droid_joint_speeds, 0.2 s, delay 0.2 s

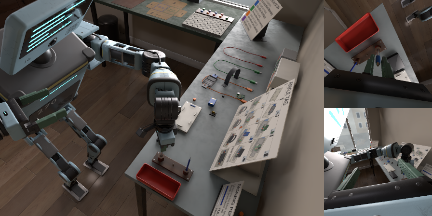R joints 80 37 3 144 -80 69 6, 345 -123 360, 26 96 -7, 96 -25 12, 110. L joints 123 13 -78 68 87 -101 -78, 604 64 114, 0 -1 -100, -72 69 -1, 20. Torso joints 338. Camera 798 -313 806, -32 58 -75, 85 53 5

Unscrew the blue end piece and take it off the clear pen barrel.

[0.00, 0.00, 0.00, 0.00, 0.00, 0.00, -0.01, 0.00, -0.01, -0.01, 0.03, 0.01, -0.03, -0.02, -1.88, 0.93, 0.000]
